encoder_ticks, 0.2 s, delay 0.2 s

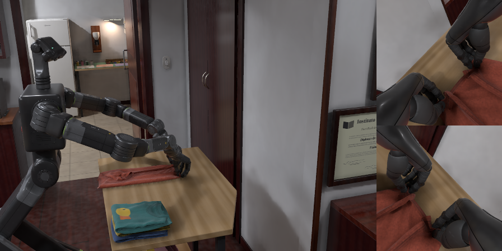R joints 68 19 -85 64 59 -46 32, 595 -39 17, -10 7 -99, 92 38 -7, 0, tips 15 41 124, 22 53 127, 2 51 125, -13 47 122, -28 49 109. L joints 69 25 -89 69 60 -44 36, 592 85 15, -10 -8 -99, -94 34 7, 0, tips 17 -46 121, 20 -60 126, 4 -54 124, -13 -51 122, -28 -54 109. Torso joints 312. Base. Camera 206 -1824 834, 23 93 -30, 97 -25 -3
2820,2260,1080,2781,2718,1526,2415,0,15,41,124,22,53,127,2,51,125,-13,47,122,-28,49,109,2838,2335,1036,2836,2732,1552,2454,0,17,-46,121,20,-60,126,4,-54,124,-13,-51,122,-28,-54,109,312,0,0,2048

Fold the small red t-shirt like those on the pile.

2833,2280,1068,2823,2704,1527,2449,0,21,81,101,18,27,113,5,40,120,-13,47,122,-28,49,109,2844,2353,1038,2874,2710,1544,2481,0,21,-74,105,20,-36,115,5,-46,120,-13,-52,122,-27,-53,109,312,0,0,2048
